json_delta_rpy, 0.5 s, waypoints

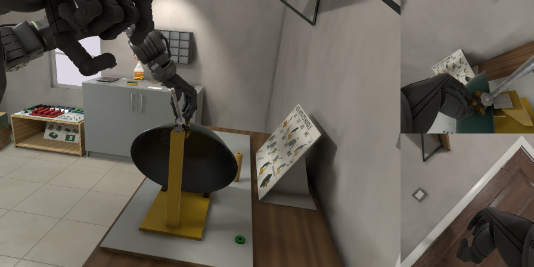R 602 -279 509, 64 0 -77, 77 0 64, 11, tips 14 23 91, 14 56 92, 5 36 62, -8 34 55, -17 33 50. L 562 215 315, 0 0 -100, -86 -51 0, 8, tips 12 -29 104, 18 -50 106, 3 -50 105, -11 -50 102, -23 -52 91. Base. Camera 701 -532 538, -11 94 -33, 99 15 8

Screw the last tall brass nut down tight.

{"right": {"position": {"x": 0.0, "y": -0.4, "z": -0.1}, "thumb": {"thumb_x": -0.1, "thumb_y": 0.2, "thumb_z": 0.0}, "index": {"index_x": 0.6, "index_y": -0.9, "index_z": 0.0}, "middle": {"middle_x": 0.0, "middle_y": 0.0, "middle_z": 0.1}, "ring": {"ring_x": 0.0, "ring_y": 0.0, "ring_z": -0.5}, "little": {"little_x": -0.4, "little_y": 0.0, "little_z": -0.6}}, "left": {"position": {"x": 1.3, "y": -0.2, "z": -1.3}, "rotation": {"roll": 0.0, "pitch": 0.1, "yaw": -10.2}, "grip": 0.00, "thumb": {"thumb_x": 1.1, "thumb_y": -6.6, "thumb_z": -1.5}, "index": {"index_x": 0.1, "index_y": 8.1, "index_z": -2.3}, "middle": {"middle_x": 0.0, "middle_y": 4.5, "middle_z": -0.9}, "ring": {"ring_x": 0.0, "ring_y": 9.5, "ring_z": 0.0}, "little": {"little_x": -0.2, "little_y": 9.7, "little_z": 0.1}}}
